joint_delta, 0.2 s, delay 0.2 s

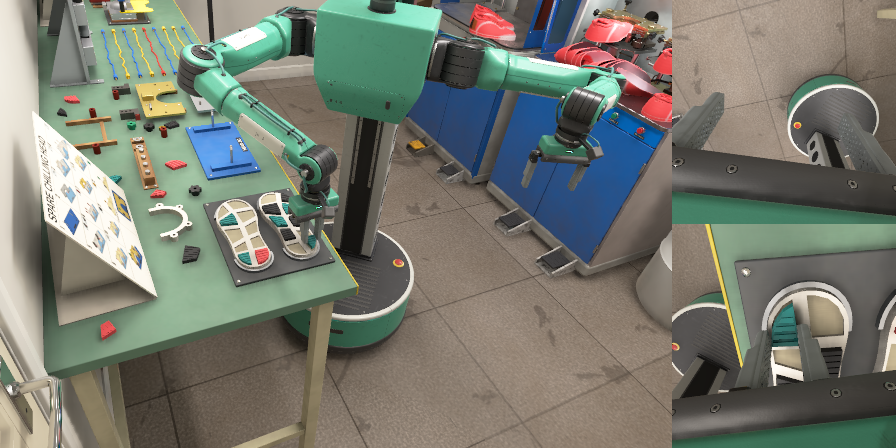R joints 92 16 -106 89 92 -75 26, 588 -7 905, 0 0 -100, 72 -69 0, 26. L joints 104 103 -92 125 -86 102 -141, 346 527 1053, 0 0 -100, 29 -96 0, 110. Torso joints 647. Base. Camera 1475 225 1700, -76 -15 -63, -27 96 9

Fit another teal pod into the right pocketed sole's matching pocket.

R492499497498493505501488 B500500500
